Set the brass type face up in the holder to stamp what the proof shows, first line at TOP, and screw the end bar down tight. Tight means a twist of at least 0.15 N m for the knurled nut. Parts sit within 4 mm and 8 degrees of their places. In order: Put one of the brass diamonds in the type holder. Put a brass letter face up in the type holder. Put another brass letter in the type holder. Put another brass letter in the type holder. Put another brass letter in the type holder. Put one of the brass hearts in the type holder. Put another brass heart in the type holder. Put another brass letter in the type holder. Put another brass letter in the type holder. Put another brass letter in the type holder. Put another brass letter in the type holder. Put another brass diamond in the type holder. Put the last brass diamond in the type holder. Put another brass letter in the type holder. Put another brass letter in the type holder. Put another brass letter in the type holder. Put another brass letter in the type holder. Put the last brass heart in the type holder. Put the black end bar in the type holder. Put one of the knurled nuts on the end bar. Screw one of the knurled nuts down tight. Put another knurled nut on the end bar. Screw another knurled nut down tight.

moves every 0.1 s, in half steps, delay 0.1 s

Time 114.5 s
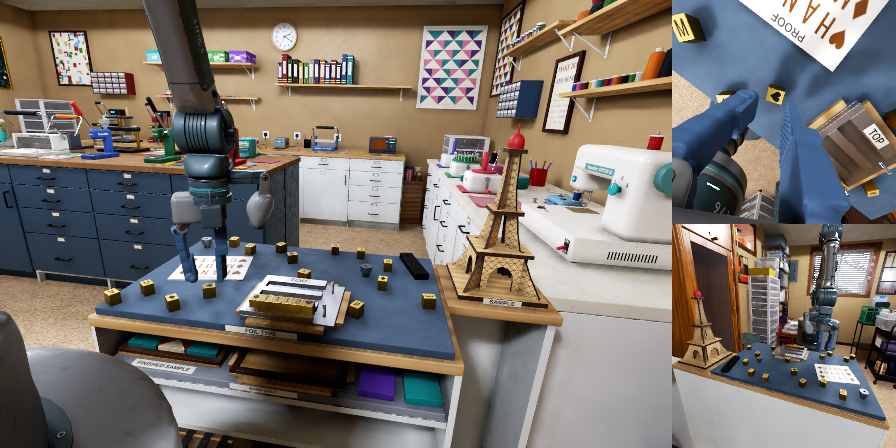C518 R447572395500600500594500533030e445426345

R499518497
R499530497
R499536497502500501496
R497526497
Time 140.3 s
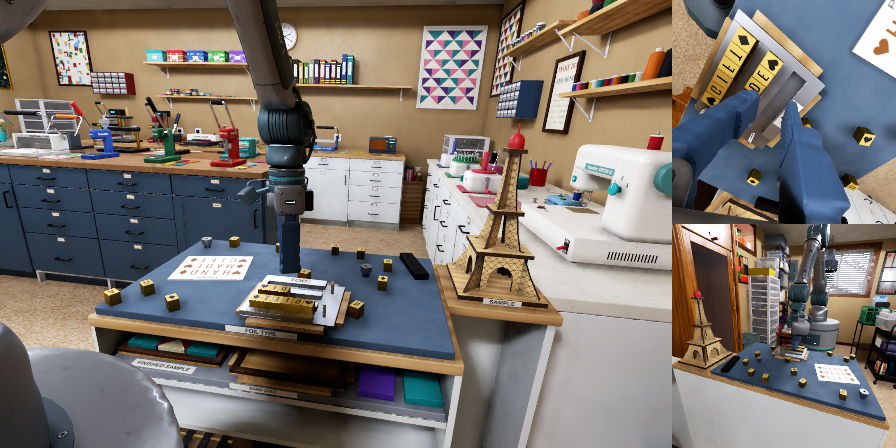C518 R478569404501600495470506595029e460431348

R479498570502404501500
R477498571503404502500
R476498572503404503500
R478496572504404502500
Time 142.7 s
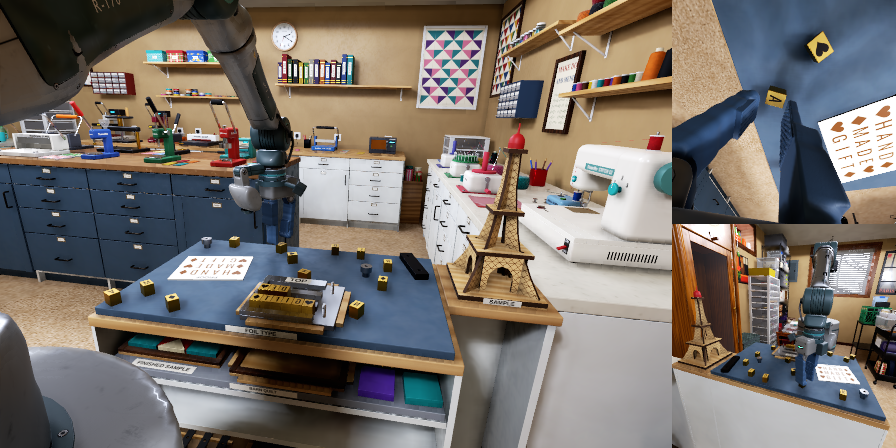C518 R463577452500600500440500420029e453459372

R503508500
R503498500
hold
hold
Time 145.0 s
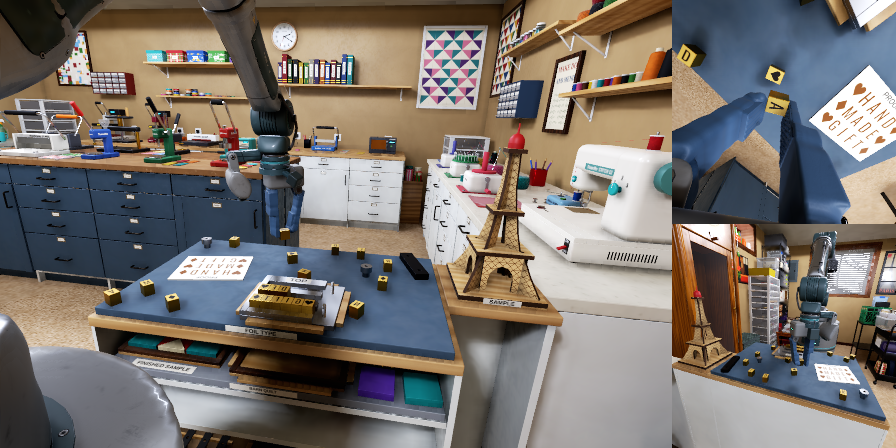C518 R468567440502600501407503463021e454446364

R531496424501596498500
R528496422500596496500
R528496422498596496500
R529498420497596497500
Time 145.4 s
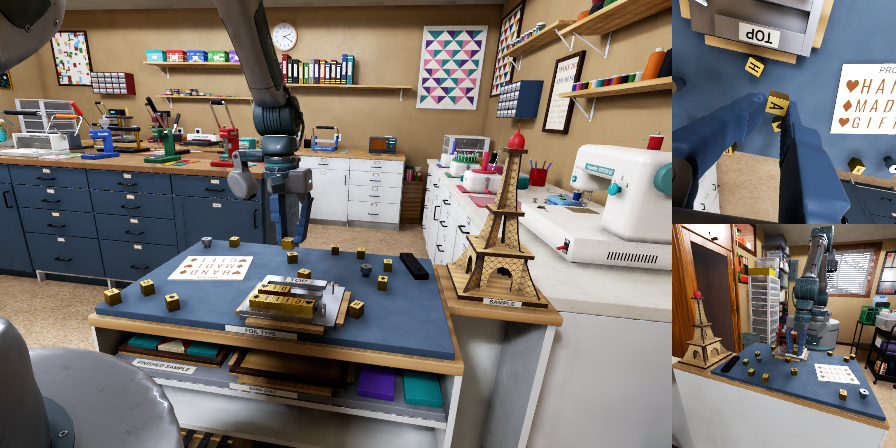C518 R474566424505600499406505533021e456437356

R529498420497598497500
R528498422497598500500
R527502423497596500500
R527506424496594499500
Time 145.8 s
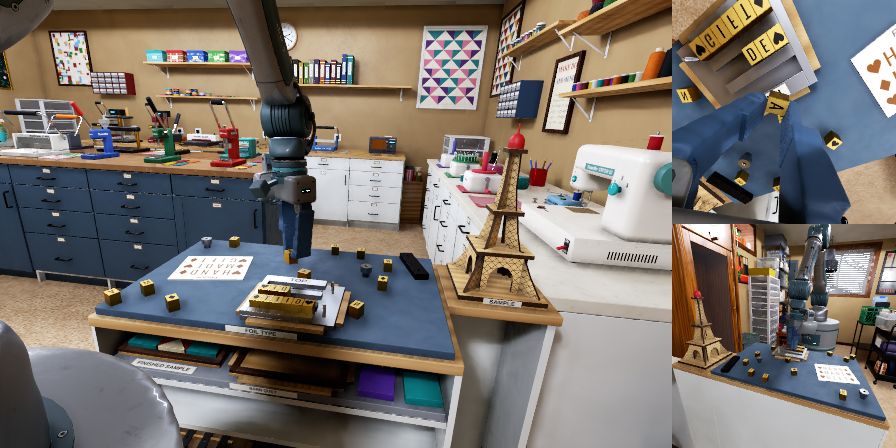C518 R481566407503600494452507587021e460432349

R523510434496582498500
R518510445496566499500
R512512461496546500500
R508512474498530500500
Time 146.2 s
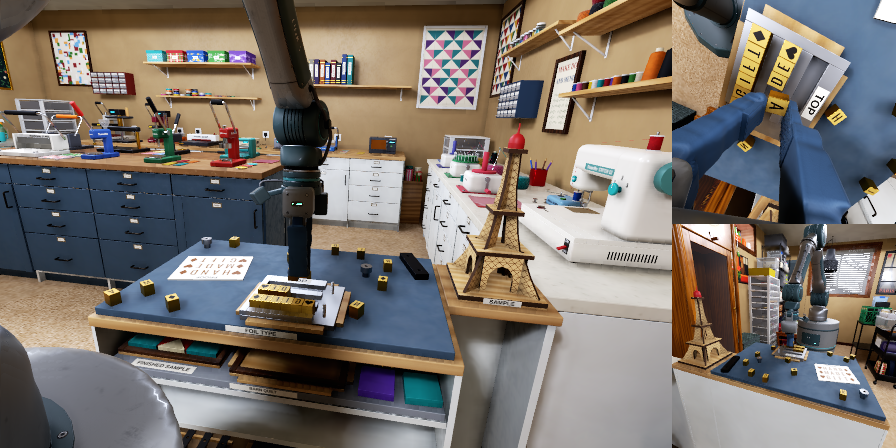C518 R485569394499600490506510599021e464429345

R503508488498514500500
hold
R500498498500500500500
hold
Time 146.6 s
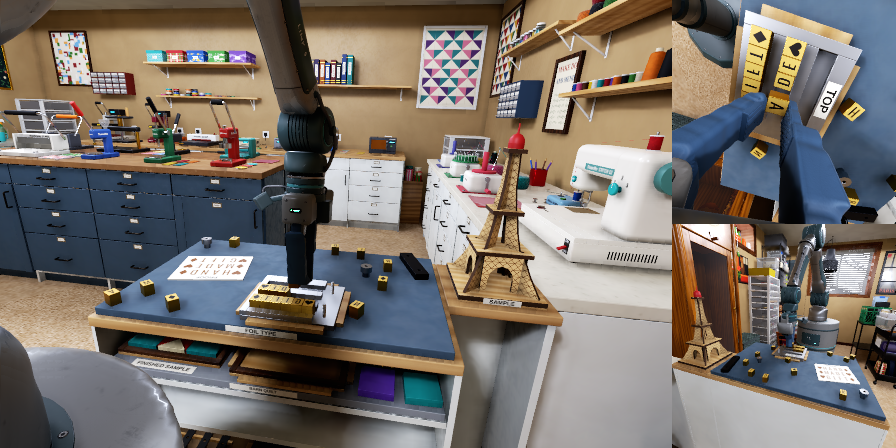C518 R486571392498599489516511598021e466430345

R500498498
R498510500
R498524500
R498522500
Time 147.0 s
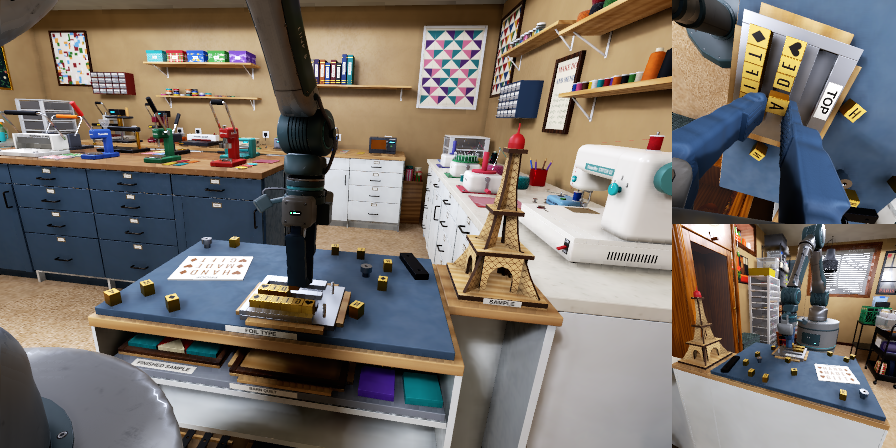C518 R486572392498599490516510598021e466430346

R500514498
R498506498502500500500
R498502500504500499500
R496500501506500499500
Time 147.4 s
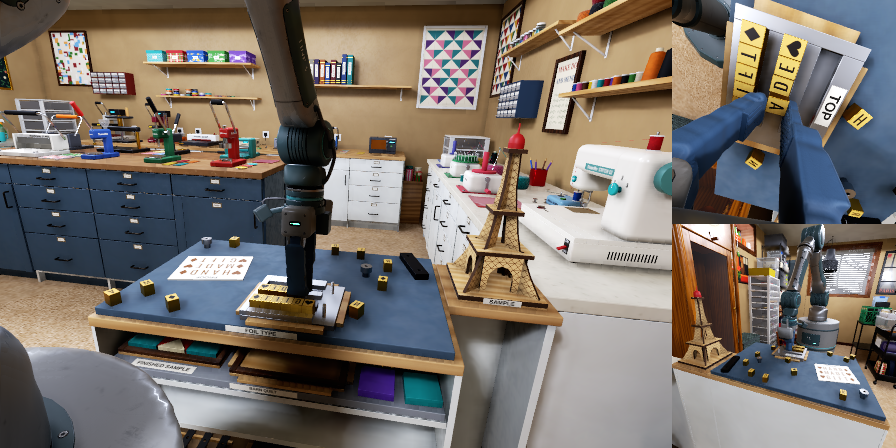C518 R486576392498600490516510598021e467433348

R496502499506500499500
hold
hold
hold
R498498498502500500503
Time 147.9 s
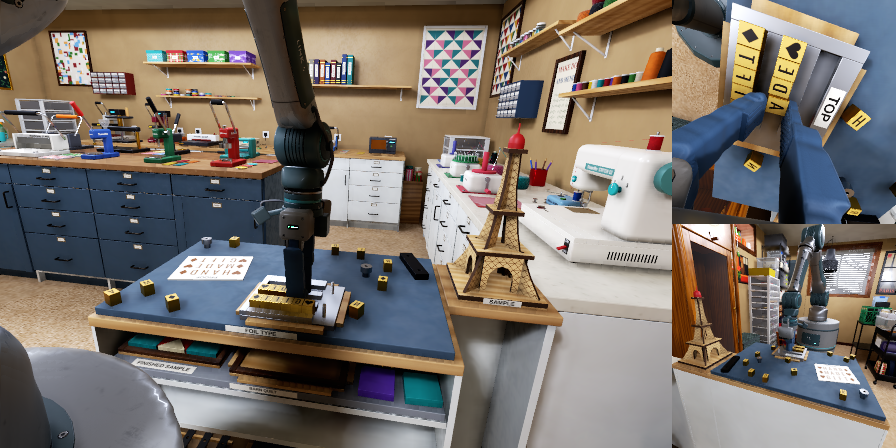C518 R485576392499600493516507599021e467432347

hold
hold
hold
hold
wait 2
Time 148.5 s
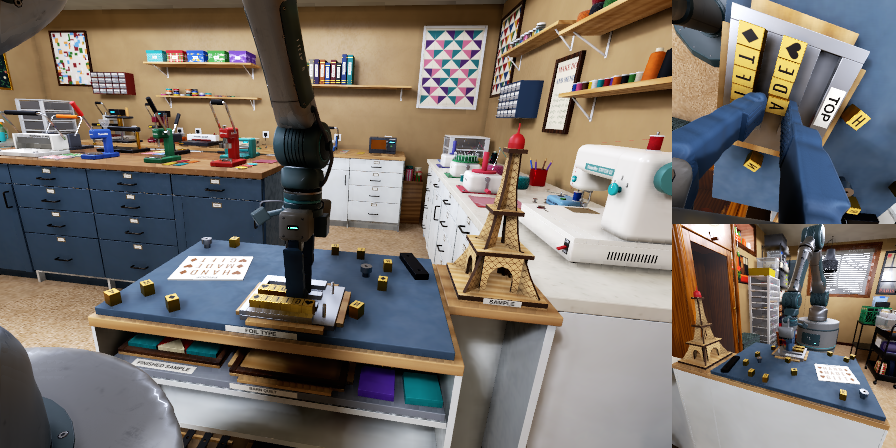C518 R485576392499600494516506599021e467432347

hold
hold
R500498498
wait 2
R500488498
R500474498
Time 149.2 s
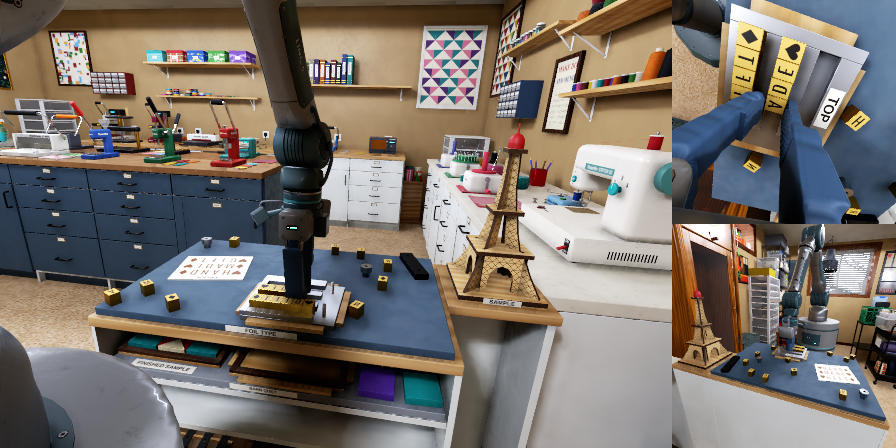C518 R485576392499600494516506599024e467432347

R500460498
R496454501500500500505
R474470502500490500500
R446488507500480500500
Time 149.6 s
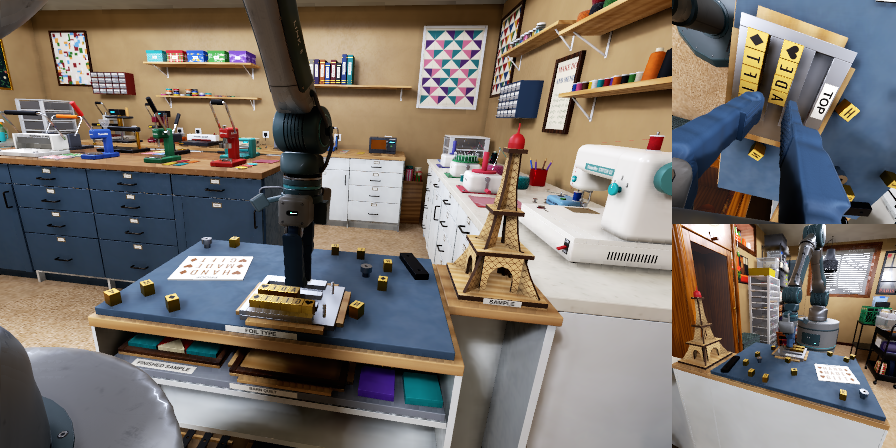C518 R485570392499600494516506599024e465428343

R411498510502468500500
R387498514504458500500
R374498513504452500500
R373498514502452500500
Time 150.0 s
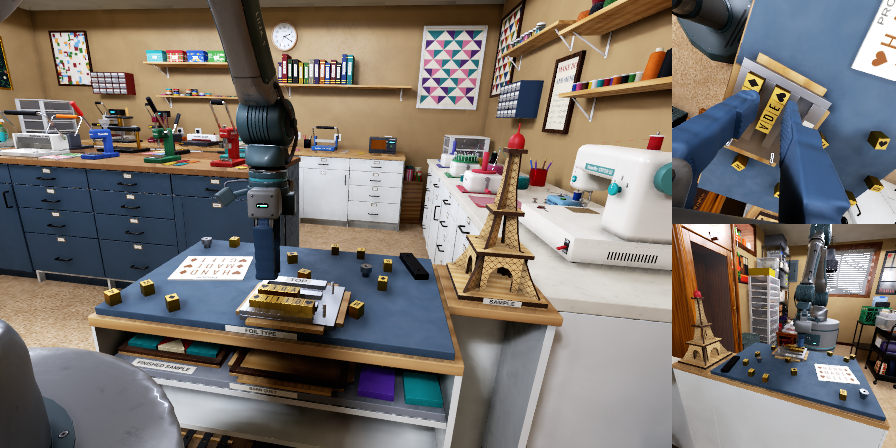C518 R468568395501600495493505600029e455426343

R374498515504452503500
R375498514503452503500
R375500512503454503500
R377502511503454503500
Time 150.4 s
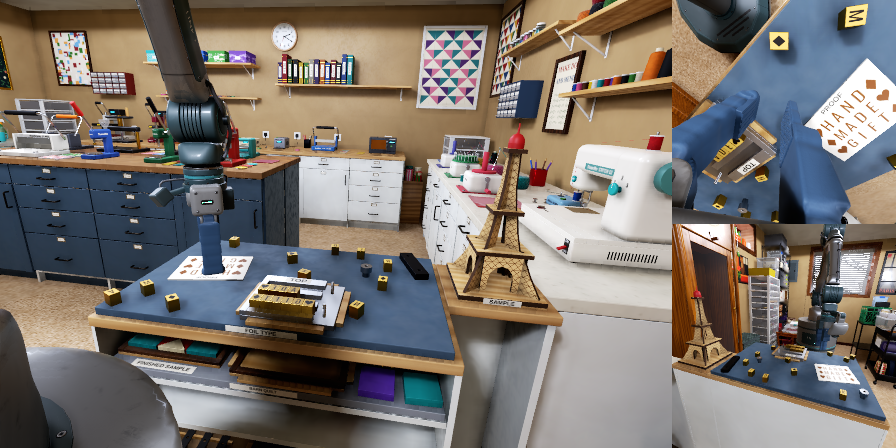C518 R441568398502600498459503591029e441425344

R394506510503460504500
R414510510502466504500
R439516506502476504500
R460516503500486503500
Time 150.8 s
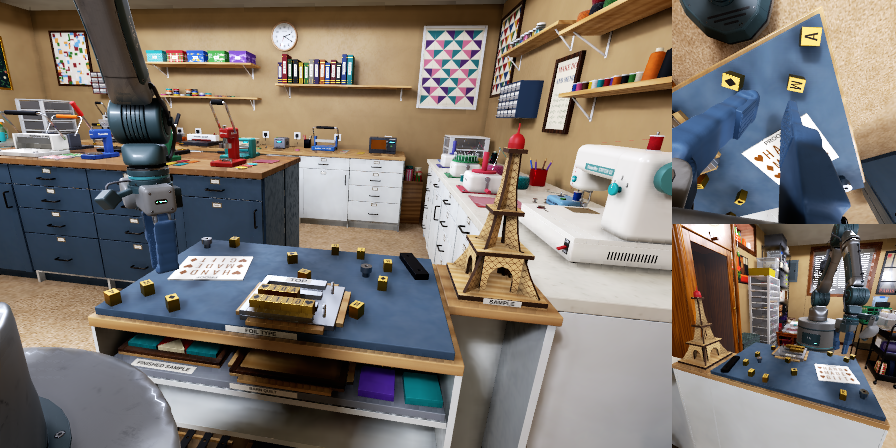C518 R419570400502600500434501575029e429428346

R482508502500494503500
hold
hold
R500498497
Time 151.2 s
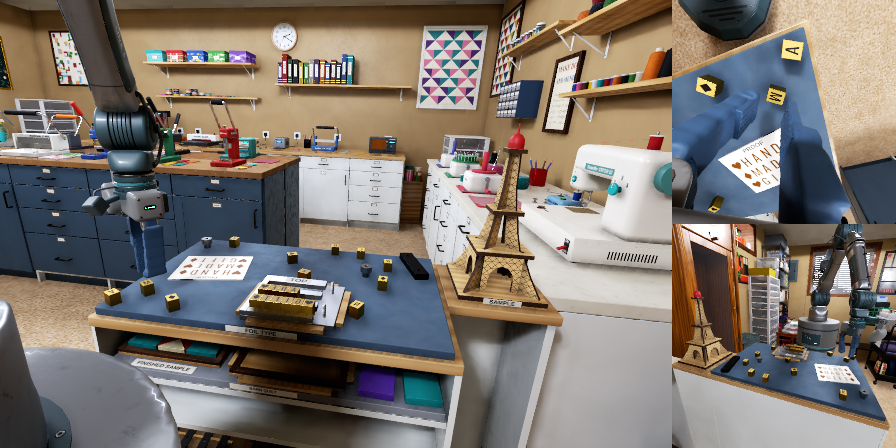C518 R413573401500600500429500570029e426430348

R500500497
R500506497
R501516499
R500528500
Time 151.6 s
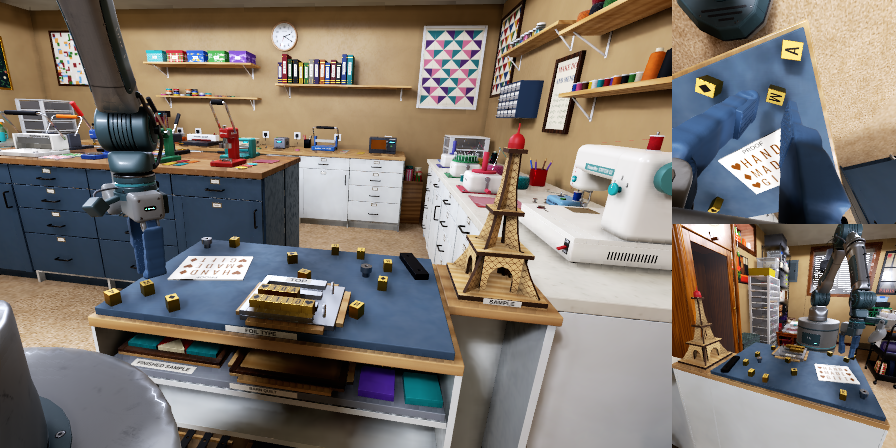C518 R413573401500600500429500571029e426430348

R501534499501498501497
R501526496
R504510493501500499500
hold
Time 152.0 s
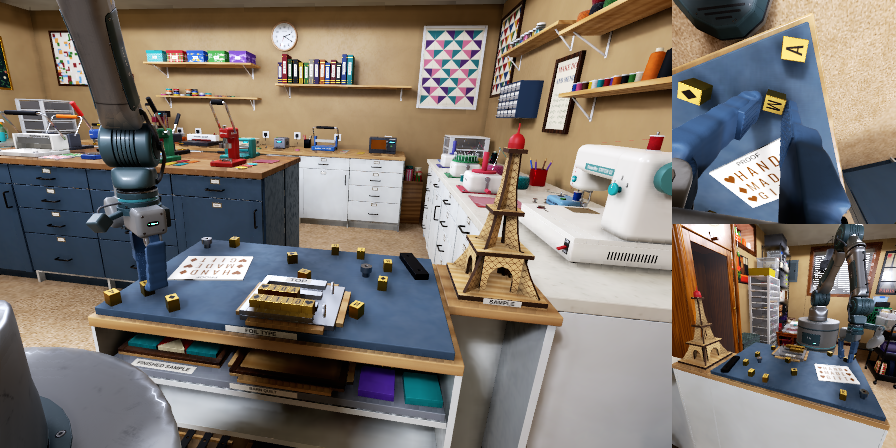C518 R413580401499600500428500570026e425434352

hold
hold
R501498499500500500493
hold
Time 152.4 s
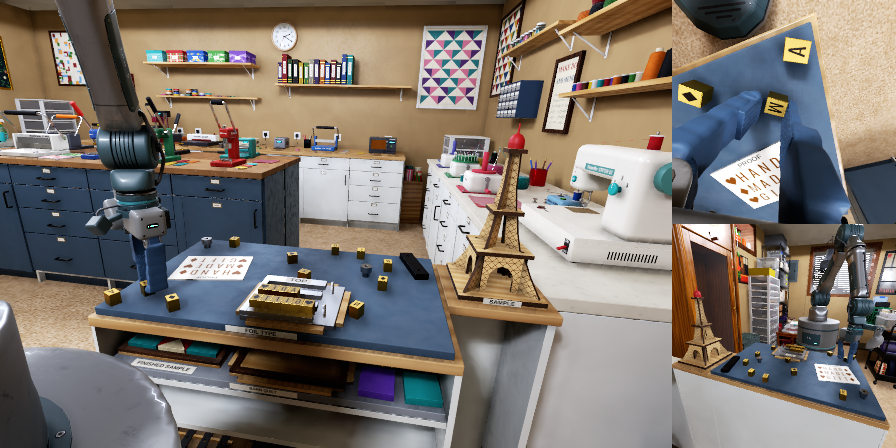C518 R413580401500600500429500570026e425434352

hold
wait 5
R503496497
hold
hold
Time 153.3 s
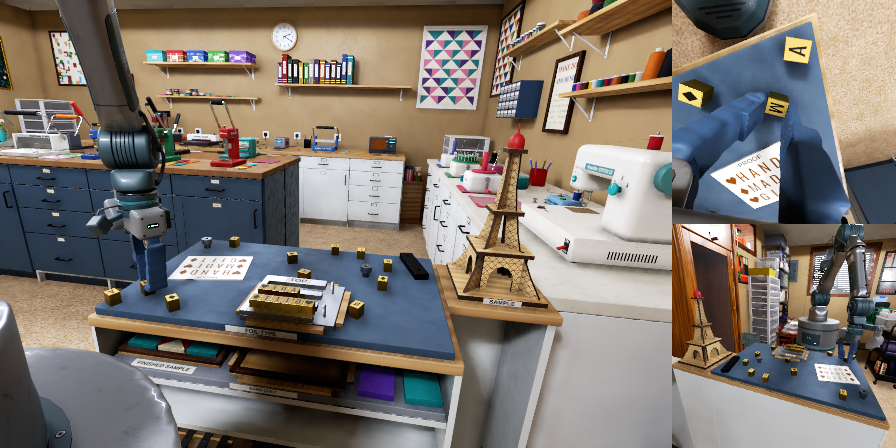C518 R414580401500600500429500570021e425434352

hold
R501488499
R501478499
R500462497
R503450497500502500500
